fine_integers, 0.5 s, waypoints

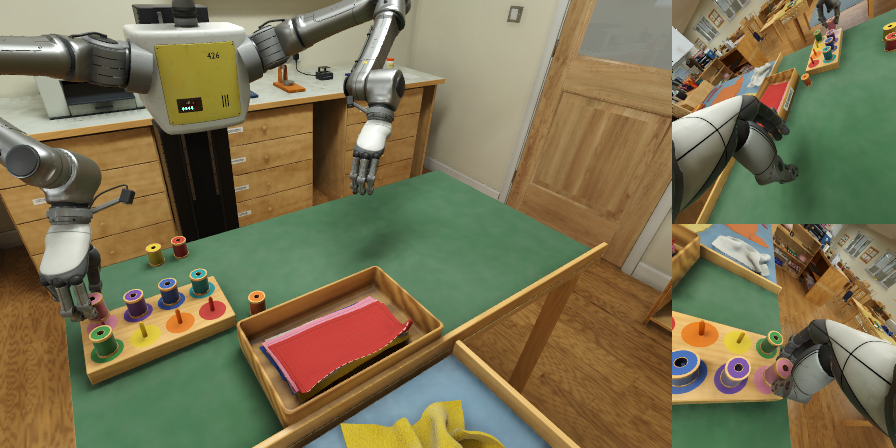R 642 -387 848, 0 0 -100, 91 -42 0, 25, tips 15 30 134, 25 72 135, 7 70 135, -11 46 60. L 628 216 937, 0 0 -100, -64 77 0, 50, tips 13 -18 134, 25 -84 135, 7 -83 135, -11 -84 131. Base. Camera 1289 -303 1360, -69 47 -55, 54 84 4
64209,-38688,84812,-26504,-16860,45,2503,1511,2962,13419,2541,7204,13536,691,6964,13515,-1069,4642,6004,62817,21635,93673,-10715,29513,1,4974,1320,-1778,13401,2478,-8409,13522,670,-8336,13527,-1125,-8393,13132,0,0,0

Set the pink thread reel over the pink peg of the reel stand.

64225,-38745,83625,-26504,-16867,42,1006,1411,4661,12920,2431,6022,13260,702,6466,13356,-1065,4562,6062,62820,21628,93672,-10717,29519,-18,4964,1305,-1790,13400,2488,-8422,13516,663,-8392,13528,-1120,-8451,13181,-9,-5,1
